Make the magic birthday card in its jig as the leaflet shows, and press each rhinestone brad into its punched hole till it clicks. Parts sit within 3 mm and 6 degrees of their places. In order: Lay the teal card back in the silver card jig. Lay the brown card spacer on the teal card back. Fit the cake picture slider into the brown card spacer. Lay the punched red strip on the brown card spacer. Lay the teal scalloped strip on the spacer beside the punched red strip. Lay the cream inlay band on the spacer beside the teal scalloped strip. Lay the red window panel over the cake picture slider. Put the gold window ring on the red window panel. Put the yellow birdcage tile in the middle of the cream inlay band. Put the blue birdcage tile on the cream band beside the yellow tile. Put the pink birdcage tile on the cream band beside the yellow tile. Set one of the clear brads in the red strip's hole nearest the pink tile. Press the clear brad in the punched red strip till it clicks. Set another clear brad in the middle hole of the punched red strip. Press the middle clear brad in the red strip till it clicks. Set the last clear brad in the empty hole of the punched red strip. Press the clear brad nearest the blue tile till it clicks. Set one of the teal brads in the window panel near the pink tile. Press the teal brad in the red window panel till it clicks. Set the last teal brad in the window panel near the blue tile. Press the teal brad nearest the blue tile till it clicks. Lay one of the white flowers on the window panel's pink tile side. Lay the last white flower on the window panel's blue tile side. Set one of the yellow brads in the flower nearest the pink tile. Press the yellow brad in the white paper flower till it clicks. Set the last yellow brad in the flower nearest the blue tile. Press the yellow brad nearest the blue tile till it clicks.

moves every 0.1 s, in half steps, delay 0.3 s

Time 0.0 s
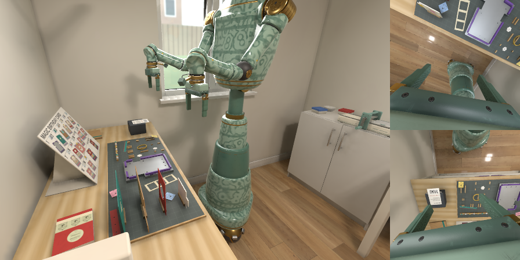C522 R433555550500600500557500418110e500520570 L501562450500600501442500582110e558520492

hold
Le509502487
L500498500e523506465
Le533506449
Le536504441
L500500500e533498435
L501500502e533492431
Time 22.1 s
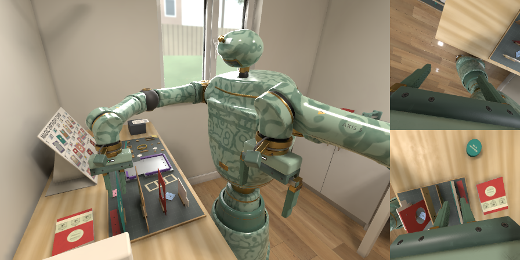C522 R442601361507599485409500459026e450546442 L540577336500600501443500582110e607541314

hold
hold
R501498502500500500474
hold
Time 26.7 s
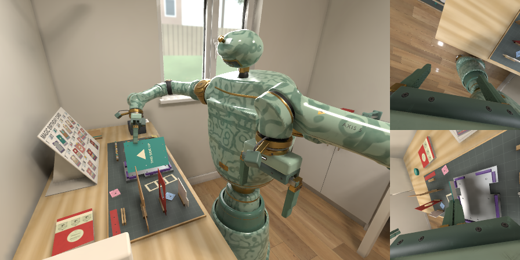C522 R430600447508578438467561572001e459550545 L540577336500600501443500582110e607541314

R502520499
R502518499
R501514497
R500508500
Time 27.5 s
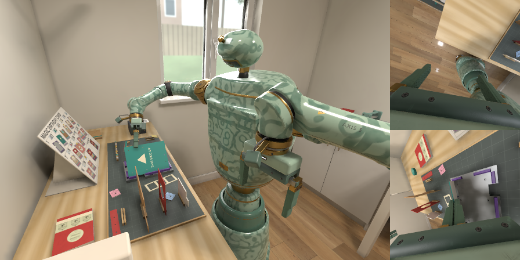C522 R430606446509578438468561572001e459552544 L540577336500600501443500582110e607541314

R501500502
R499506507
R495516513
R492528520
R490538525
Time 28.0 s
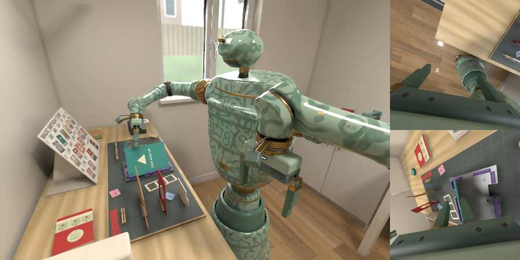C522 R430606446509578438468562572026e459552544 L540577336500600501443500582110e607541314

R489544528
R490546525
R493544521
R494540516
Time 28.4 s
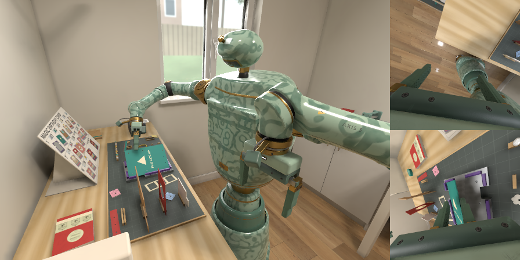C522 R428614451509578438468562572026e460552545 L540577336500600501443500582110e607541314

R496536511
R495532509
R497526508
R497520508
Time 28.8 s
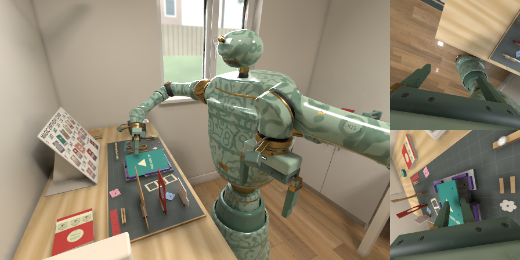C522 R426622455509578437468562572026e460553545 L540577336500600501443500582110e607541314

R497512508
R496508511
R496504511
R496502511
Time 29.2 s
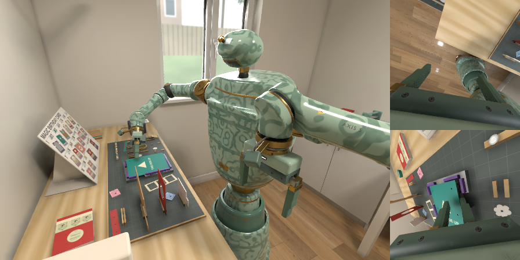C522 R425627456509578438468562572026e460555544 L540577336500600501443500582110e607541314

R496496511
R495492509
R498492505
hold
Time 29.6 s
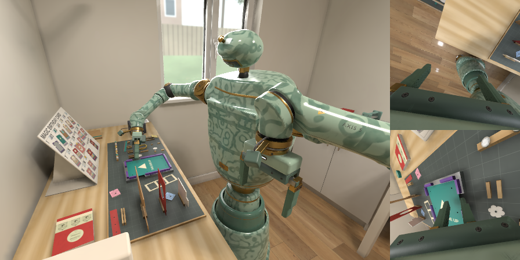C522 R425628458509578438468562572026e460555545 L540577336500600501443500582110e607541314

hold
hold
R503480492502496504500
R507462479503488507500
R513454458504478513500
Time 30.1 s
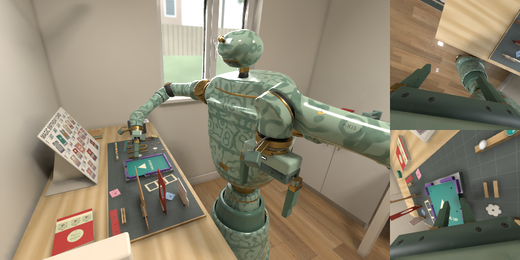C522 R424627459509578438468562572026e461554545 L540577336500600501443500582110e607541314

R520456439506472517500
R520456430508468521500
R522458430510468520500
R522458430509468518500
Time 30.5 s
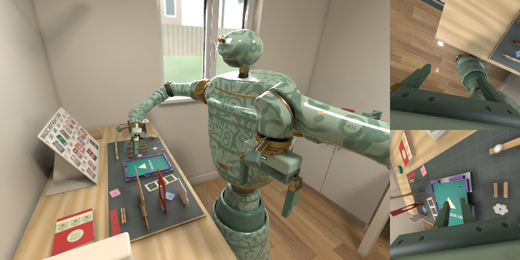C522 R426621455510579440459558570026e460554544 L540577336500600501443500582110e607541314

R522456430507468519500
R523456429507466519500
R524458431507466519500e458500431
R522458431510468520500e459494424
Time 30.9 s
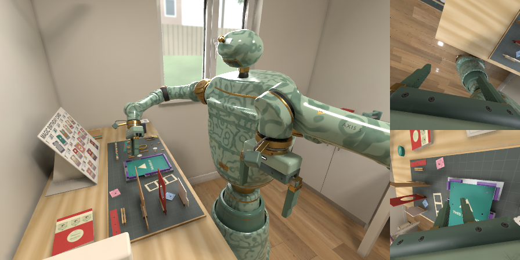C522 R430612440511584447436547561026e453559536 L540577336500600501443500582110e606541314

R522458430508468521500e461492419
R523462429507468519500
R523466429508466516500
R527474427507466514500
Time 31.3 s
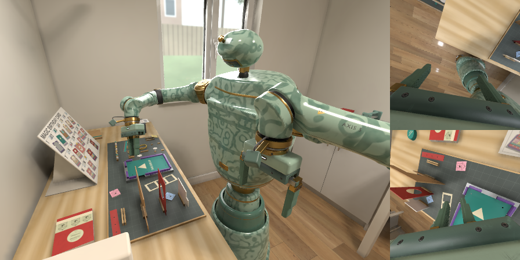C522 R434603425510589455417533545026e444560521 L540577336500600501443500582110e607541314

R531484425509466514500
R534492424508464512500
R534496424508464512500
R534498424508464512500
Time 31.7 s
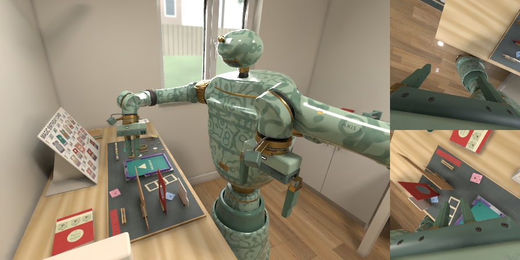C522 R439596410509592463405520525026e437558503 L540577336500600501443500582110e606541314

R537498424507464510500
R536498423507464510500
R534500424505464511500
R534500424506464513500
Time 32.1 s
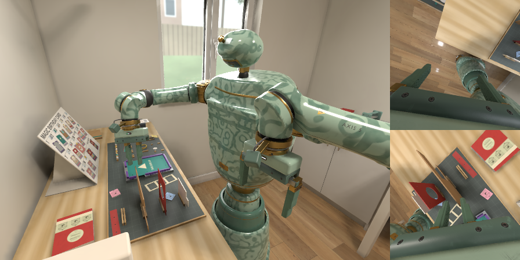C522 R446595394510595472401510500026e436554482 L540577336500600501443500582110e606541314

R533498426507466510500
R529498440506472508500
R521498456503480507500
R512498479500488504500
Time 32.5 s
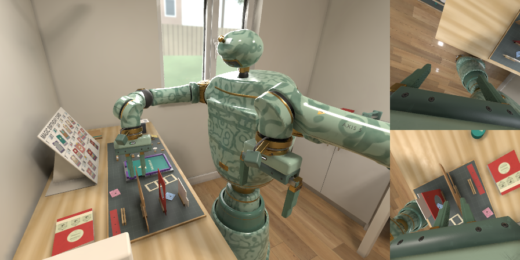C522 R454596378509597480404503474026e440549461 L540577336500600501443500582110e606541314

R504498494
hold
hold
R498512501
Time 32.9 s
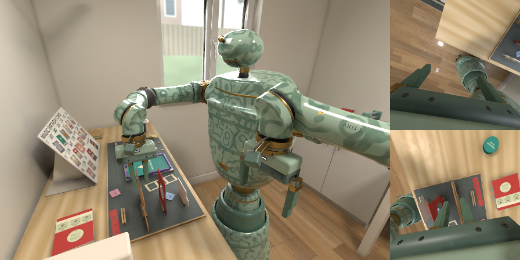C522 R458595368507599485409500459026e446545449 L540577336500600501443500582110e607541314

R498524501
R499530503
R499528503499500503500
R499522503
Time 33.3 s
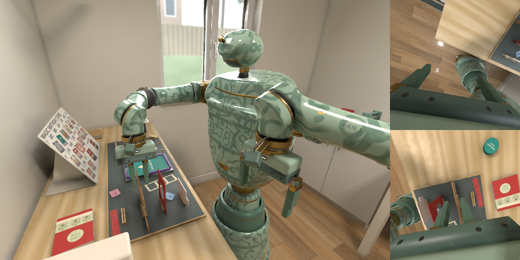C522 R458596368507598484409500459026e445546449 L540577336500600501443500582110e607541314

R500514500
hold
hold
R501498502500500500474
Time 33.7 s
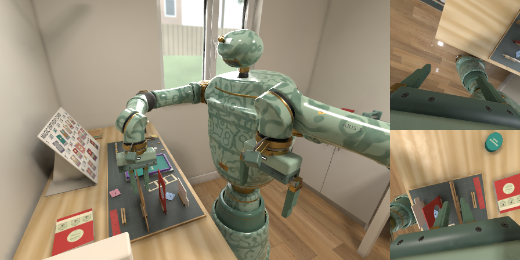C522 R458602368506599484409499459026e445549450 L540577336500600501443500582110e607541314

hold
hold
hold
hold
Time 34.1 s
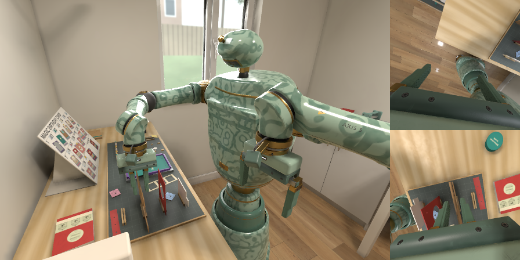C522 R458603368506599484409499459012e445550449 L540577336500600501443500582110e607541314

hold
R500490500
R500478500
R498466505500502500500
R494464512497508499500
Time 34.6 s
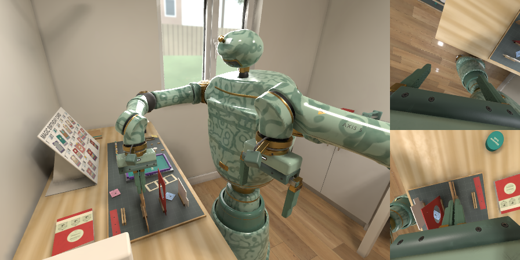C522 R458603368507599484409500459002e445550450 L540577336500600501443500582110e607541314

R492470529496516495500
R486480545496524491500
R480488556494530487500
R478492560494532487500
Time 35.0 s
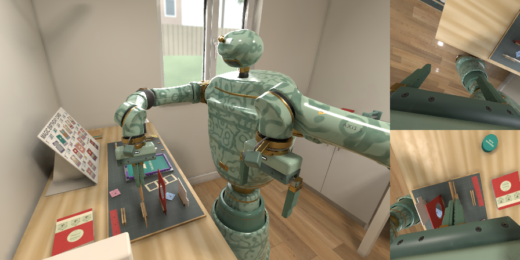C522 R457597370507598483407500462002e444547451 L540577336500600501443499582110e607541314

R479492561494532487500
R479492561494534487500e484526577
R477494562494534487500
R477494562494534487500
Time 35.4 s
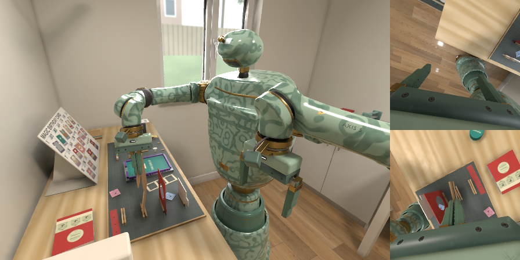C522 R453594381510597476402506483002e439549464 L540577336500600501443499582110e607541314

R479494561494534487500
R479494561492534488500
R479494561492534488500
R479494561494532487500
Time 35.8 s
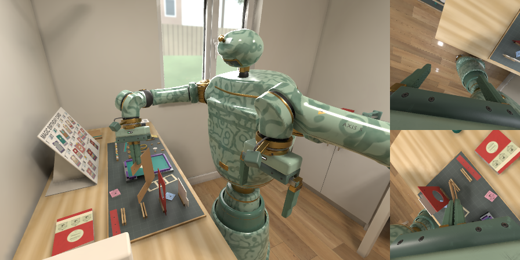C522 R448593394512594468401515508002e436554481 L540577336500600501443499582110e607541314

R479492561494532487500
R479492561494534487500
R479494561494534487500
R479498561493532486500
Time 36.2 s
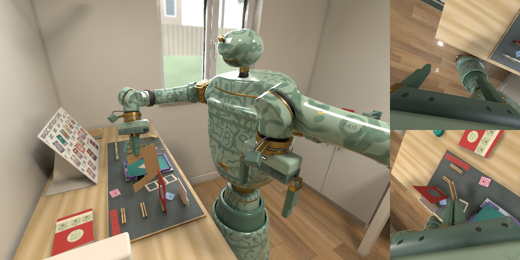C522 R443591407511591460408525530002e437557498 L540577336500600501443499582110e607541314

R478504560493532486500
R480508559492532484500
R482514560491530482500
R484518559492530479500
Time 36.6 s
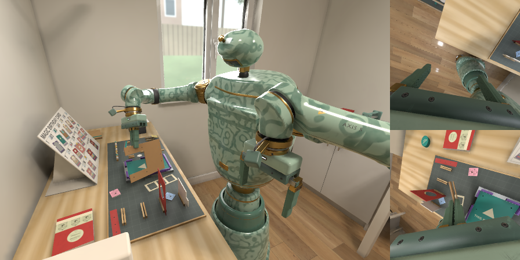C522 R438591420509588453421535550002e441558514 L540577336500600501443499582110e607541314

R484522559492530479500
R481522558493530481500
R481522558493528481500
R483522557493528481500
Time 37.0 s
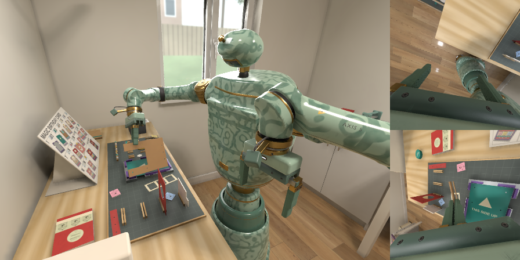C522 R434594432509583445440548563002e448558530 L540577336500600501443499582110e607541314

R487516546492524484500
R492510533495516489500
R497506517499508494500
hold
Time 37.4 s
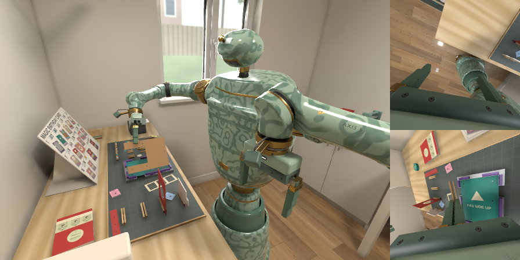C522 R431599444509579439461559571002e457553542 L540577336500600501443499582110e607541314

R500500500
hold
R500500500
R500506500
R499512498
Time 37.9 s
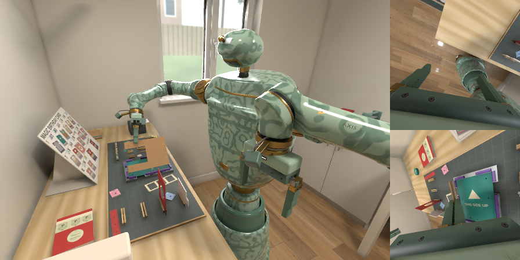C522 R430600447508578438467561572002e460551545 L540577336500600501443500582110e607541314

R498516496499500498500
R500518496
R501518497
R502514499
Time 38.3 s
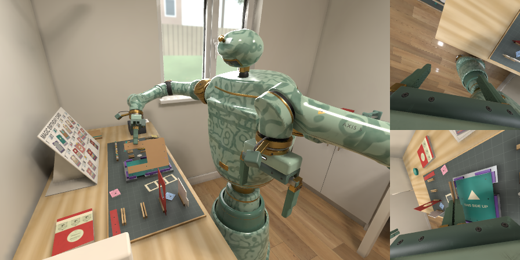C522 R430602447509578438467561572002e459551545 L540577336500600501443500582110e607541314

R500508500
R500504500500500500524
hold
hold
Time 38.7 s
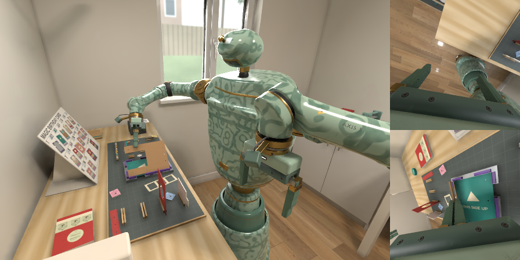C522 R430605446509578438468562572002e459553544 L540577336500600501443500582110e607541314

hold
R501500502
R499508507
R495516513
R492528520
